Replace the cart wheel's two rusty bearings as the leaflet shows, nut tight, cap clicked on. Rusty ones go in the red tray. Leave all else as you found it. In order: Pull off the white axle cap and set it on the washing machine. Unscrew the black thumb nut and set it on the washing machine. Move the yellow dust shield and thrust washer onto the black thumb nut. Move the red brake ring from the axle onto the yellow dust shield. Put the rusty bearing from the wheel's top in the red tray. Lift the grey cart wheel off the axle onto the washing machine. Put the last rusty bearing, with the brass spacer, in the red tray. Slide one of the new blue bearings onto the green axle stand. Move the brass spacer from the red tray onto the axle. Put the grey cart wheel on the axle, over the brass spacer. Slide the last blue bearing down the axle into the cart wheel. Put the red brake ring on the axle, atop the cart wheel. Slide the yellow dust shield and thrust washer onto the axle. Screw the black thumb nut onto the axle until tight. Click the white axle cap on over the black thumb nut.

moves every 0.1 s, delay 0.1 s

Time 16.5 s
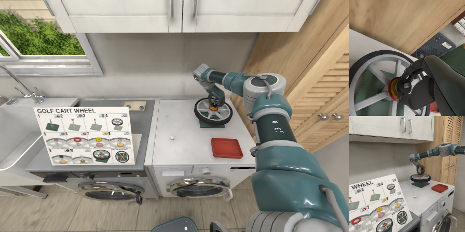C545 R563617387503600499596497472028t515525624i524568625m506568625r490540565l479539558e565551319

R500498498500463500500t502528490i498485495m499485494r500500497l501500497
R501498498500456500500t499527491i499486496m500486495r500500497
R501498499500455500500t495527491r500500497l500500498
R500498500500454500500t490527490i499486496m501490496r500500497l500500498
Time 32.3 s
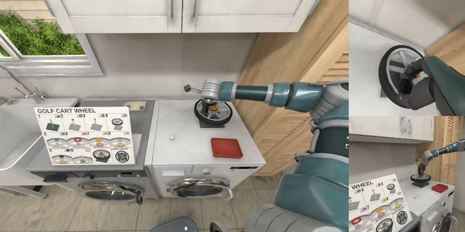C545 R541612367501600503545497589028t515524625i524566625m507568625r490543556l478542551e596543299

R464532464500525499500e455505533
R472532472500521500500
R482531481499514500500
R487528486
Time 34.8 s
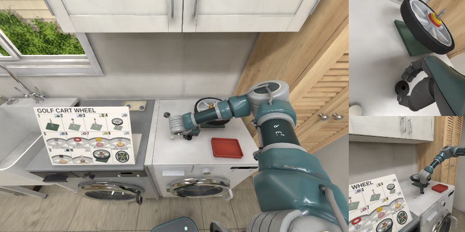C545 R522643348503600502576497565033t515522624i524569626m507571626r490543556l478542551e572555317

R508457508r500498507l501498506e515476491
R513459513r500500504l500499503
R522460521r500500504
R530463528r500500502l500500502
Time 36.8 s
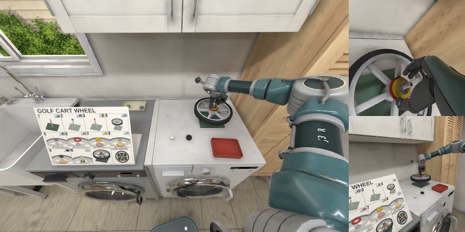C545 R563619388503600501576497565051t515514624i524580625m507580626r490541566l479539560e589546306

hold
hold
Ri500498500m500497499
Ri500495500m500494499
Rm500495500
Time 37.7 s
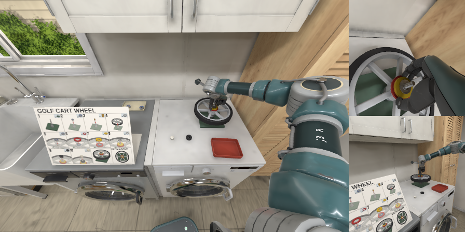C545 R563621388503600501576497565045t515514624i524573625m507575625r490541566l479539560e589547306

Ri500496500
Rt501504500i499500500m500499500
Rt501508499i499498499m500496499r500500498l500500499
R499498499t501509499r500500497l500500497
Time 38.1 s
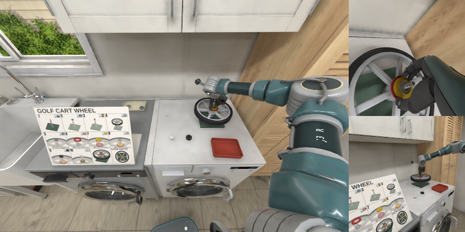C545 R563621388503600501576497565044t515514624i524572625m507575625r490541566l479539560e589547306

R499487499t501509499i500495499m499495499
R499473499t500509499i499494499m499494499r500500497l501500497
R498460498t500510499i499493499r500500497
R496457495t500511499i499493499l501501498
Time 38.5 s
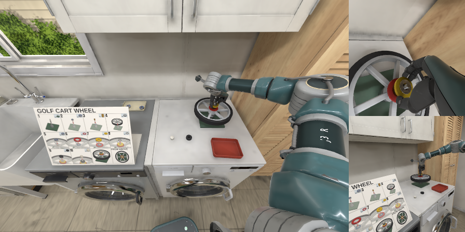C545 R563614388503600501576497565040t515517624i524571625m506572625r490540562l479539556e590545305

R485469485t501512499m500496499r500500497l500500498
R473486474l500500498
R463505465r500501497l500500498
R458516460
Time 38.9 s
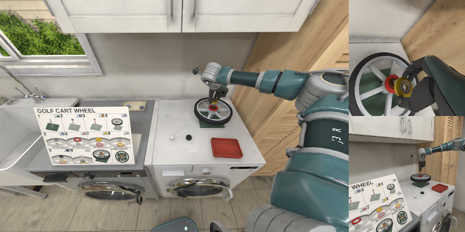C545 R556604381503600502576497565040t514517624i524571625m506572625r490540559l479540553e591541303

R456524457e489502509
R456524457t501511498i499493499r499501498l500501499e484501512
R456524457
R457524458
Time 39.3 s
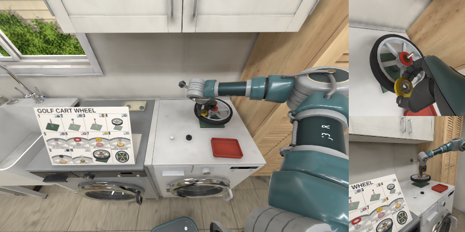C545 R538613364503600502576496565040t514517624i524571625m506572625r490542557l479541552e587541306

R462525462r500501499l500501499
R469528469
R478530478
R487531487
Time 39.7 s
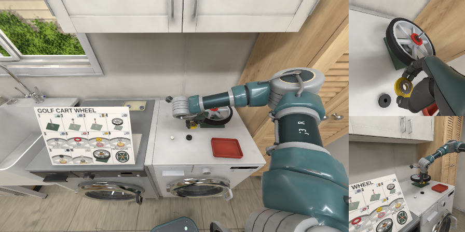C545 R524624351503600502576496565040t514517624i524571625m506572625r490543556l478542551e578545313

R494529493
R498525497
R499515498
hold
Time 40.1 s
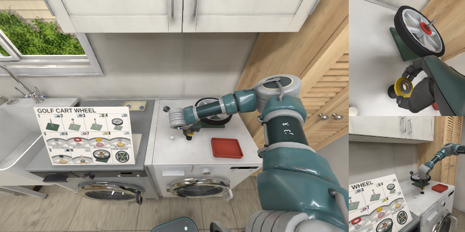C545 R522635348503600501576497565040t514517624i524571625m506572625r490543556l478542551e573551316

hold
hold
R500505499
R500511499
R500515499
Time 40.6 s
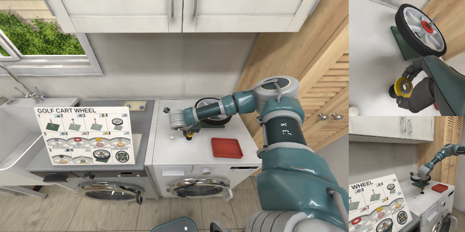C545 R522637349503600501576497565040t514517624i524571625m506572625r490543556l478542551e573552316

R499514499
R499514498
R499512498e495505502
R500508498e498502501
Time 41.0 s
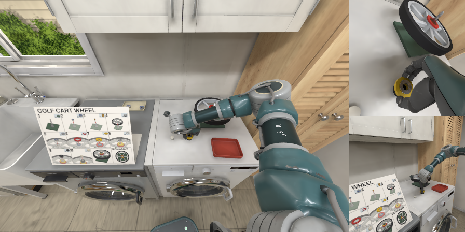C545 R522643348503600501576497565040t514517624i524571625m506572625r490543556l478542551e572555317

Re500501500
hold
hold
R499499499
Rt500508499i500495499m500497499
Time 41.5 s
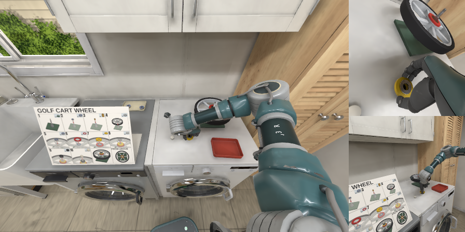C545 R522645348503600501576497565040t514517624i524571625m506572625r490543556l478542551e571556317

Rt500503500i500498500m500499500
Rt500499500i500501500m500501500
Rt500499500i500502500m500501500
Rt500498500i500502500m500502500
Rt500498500i500502500m500503500
Rt501495500i500507500m500506500r500499501l500499501
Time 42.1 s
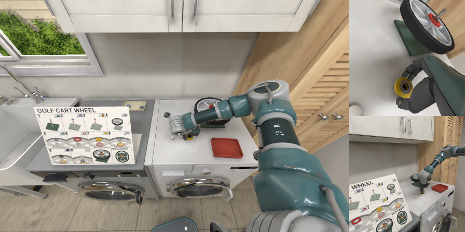C545 R522645348503600501576497565044t514515624i524573625m506574625r490543556l478542551e571556317

Rt501492500i500512500m500510500r500497503
Rt501494500m500509500r500498506l501498505
Rt500497500l501499503
Rr500500503l501499505
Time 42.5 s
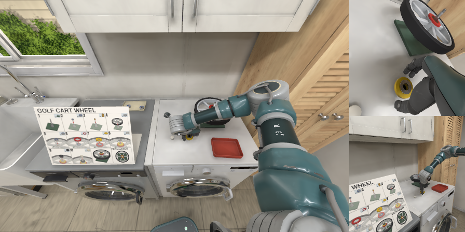C545 R522645348503600501576497565062t515508624i524585626m506585625r490540560l478540554e571556317

Rr500500502l500499504
Rr500500502
Rr500500502
R499497499r500500502l501500501
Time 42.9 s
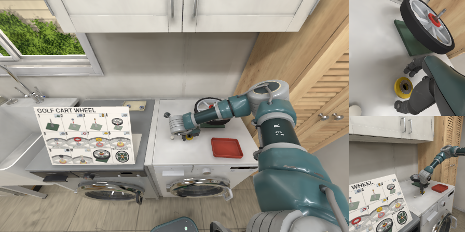C545 R522645348503600501576497565063t515507624i524585625m506586625r490540563l478539558e571556317

R499486499r500500502
R500473499
R502463501
R505458505
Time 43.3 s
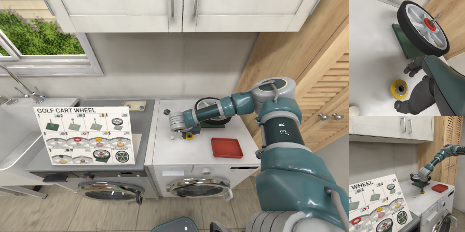C545 R522638348503600502576497565063t515507624i524585625m506586625r490540565l479539559e572553316

R511457511
R518459517
R527464526
R535468533e524487483
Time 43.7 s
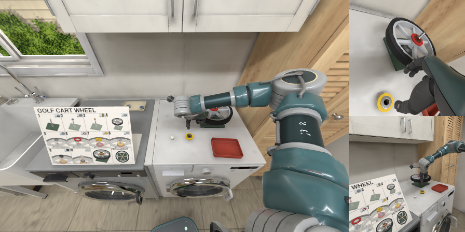C545 R528621354503600501576497565063t515507624i524585625m506586625r490540566l479539559e579545312

R540472538e521489484
R541474539
R541475540
R541476539
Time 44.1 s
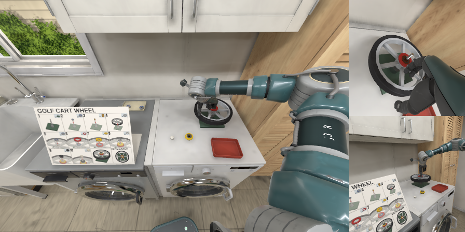C545 R544610370502600501576498565063t515507624i524585625m506586625r490540566l479539559e588541306

R539478537
R535483533
R526497524
R516512515
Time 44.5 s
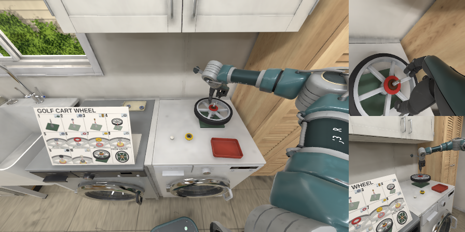C545 R560602385502600501576498565063t515507624i524586625m506586625r490540566l479539559e591540303

R507524506
R502527501
R499529499
R499528499
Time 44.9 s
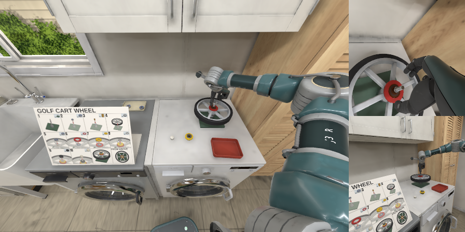C545 R563612388503600501576497565063t515507624i524586625m506586625r490540566l479539559e590544304

R499527498
R499523498e496507504
R499514498e497502502
R499504499
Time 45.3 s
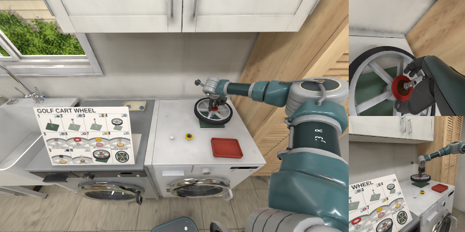C545 R563623388503600501576497565063t515507624i524586625m506586625r490540566l479539559e589547306

hold
hold
Rt500505500i500495500m500495500
hold
Rt500505500i500495500m500495500
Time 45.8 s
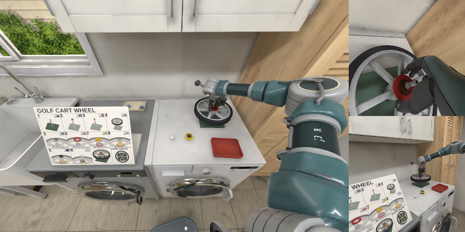C545 R563623388503600501576497565058t515510624i524583626m506583625r490540566l479539559e588547306

Rt500504500i500495500m500495500
Rt500499500i500495500m500495500
Rt500499500i500499500m500495500
Rt501504500i499499500m501500500
